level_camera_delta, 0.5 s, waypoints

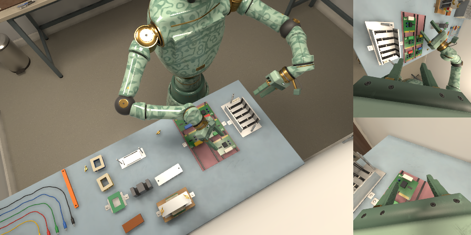R 130 1066 357, 64 64 -43, -42 -18 -89, 75. L 316 930 534, -66 72 -21, -70 -70 -15, 45. Base. Camera 1175, -6 91 42, 100 7 0

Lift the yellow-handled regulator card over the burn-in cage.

R430537512550556531496 L477494471505530491491 B500501500
